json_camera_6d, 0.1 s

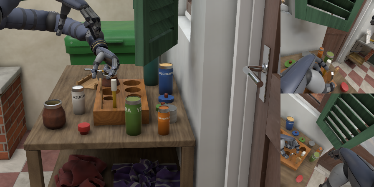R -192 -190 1207, 1 94 35, 100 -2 2, 96, tips 15 -12 123, 21 106 124, 4 106 125, -13 107 122, -28 104 102. L -138 -63 1406, -27 82 -50, -93 -9 35, 25, tips 14 -19 124, 15 -74 125, 6 -45 68, -10 -41 61, -22 -40 55. Base. Camera 1321, -1 -94 -35
{"right": {"position": [-0.192, -0.190, 1.207], "rotation": [-0.025, -0.348, 0.937, 1.000, -0.022, 0.018], "gripper": 0.096, "thumb": [0.015, -0.012, 0.123], "index": [0.021, 0.106, 0.124], "middle": [0.004, 0.106, 0.125], "ring": [-0.013, 0.107, 0.122], "little": [-0.028, 0.104, 0.102]}, "left": {"position": [-0.138, -0.063, 1.406], "rotation": [-0.238, -0.564, -0.791, -0.934, -0.092, 0.346], "gripper": 0.025, "thumb": [0.014, -0.019, 0.124], "index": [0.015, -0.074, 0.125], "middle": [0.006, -0.045, 0.068], "ring": [-0.010, -0.041, 0.061], "little": [-0.022, -0.040, 0.055]}, "base": [0.000, 0.000, 0.000]}

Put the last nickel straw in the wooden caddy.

{"right": {"position": [-0.192, -0.190, 1.207], "rotation": [-0.025, -0.348, 0.937, 1.000, -0.023, 0.018], "gripper": 0.096, "thumb": [0.015, -0.012, 0.123], "index": [0.021, 0.106, 0.124], "middle": [0.004, 0.106, 0.125], "ring": [-0.013, 0.107, 0.122], "little": [-0.028, 0.104, 0.102]}, "left": {"position": [-0.138, -0.063, 1.407], "rotation": [-0.238, -0.564, -0.791, -0.934, -0.092, 0.346], "gripper": 0.027, "thumb": [0.015, -0.017, 0.124], "index": [0.015, -0.076, 0.125], "middle": [0.006, -0.044, 0.074], "ring": [-0.010, -0.041, 0.063], "little": [-0.022, -0.040, 0.056]}, "base": [0.000, 0.000, 0.000]}
